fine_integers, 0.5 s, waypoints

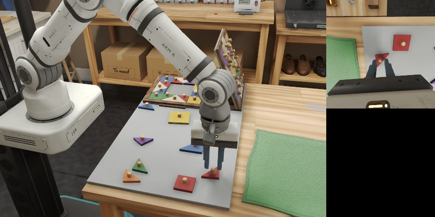R 659 -133 953, 0 0 -100, -99 -11 0, 22. Base. Camera 752 -755 1504, -29 80 -52, 95 31 -5
65912,-13345,95260,-23434,20895,-51,2164,0,0,0

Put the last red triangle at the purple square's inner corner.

66000,-13254,93769,-23437,20889,-61,2164,7,3,-3
